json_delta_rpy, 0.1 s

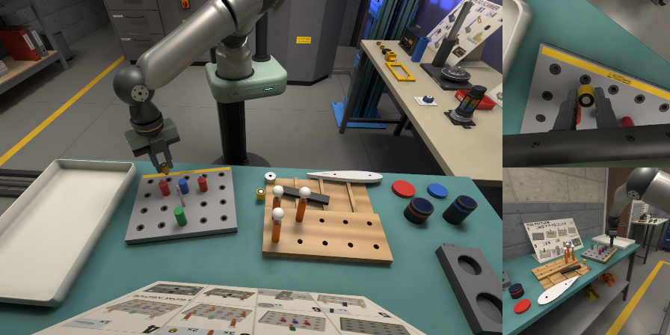R 523 -309 82, 0 0 -100, -29 96 0, 20. Base. Camera 1044 -209 538, -69 19 -70, 27 96 -1

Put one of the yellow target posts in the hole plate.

{"arm": {"position": {"x": -0.1, "y": -0.6, "z": -1.1}, "grip": 0.00}}
